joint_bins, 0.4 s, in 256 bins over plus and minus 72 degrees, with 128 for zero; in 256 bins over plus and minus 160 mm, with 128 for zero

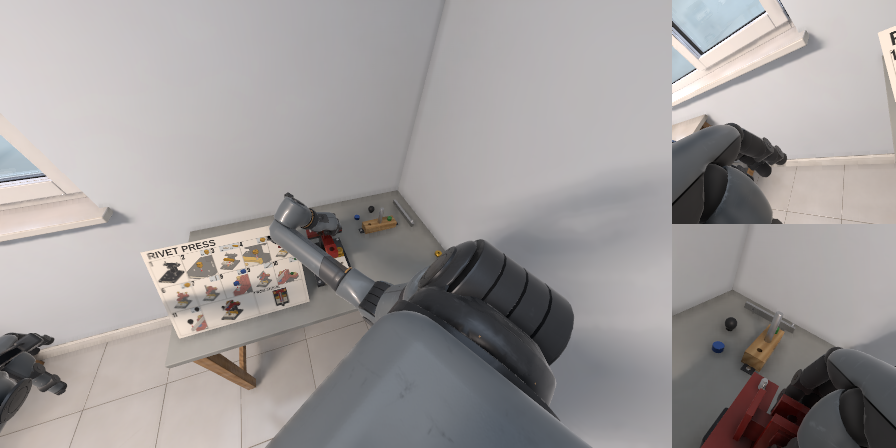R joints 15 12 -4 83 -27 -107 119, 522 -410 932, 17 -12 -98, -45 -89 3, 22, tips 17 28 123, 25 67 125, 6 67 125, -14 43 56. L joints 13 51 -23 122 25 -80 53, 558 266 1057, 0 -1 -100, -98 -18 0, 96, tips 17 13 122, 29 -106 123, 6 -107 125, -18 -107 121. Torso joints 792. Base. Head -44 47. Camera 108 -57 1547, 49 -48 -73, -70 -71 0

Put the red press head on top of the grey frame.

128 128 128 127 128 129 128 59 125 106 136 129 141 132 128 141 133 128 128 128 128 128 128 128 128 128 128 255 128 128 128 128 128 128 128 128 128 128 128 128 128 128 128 128 128 128
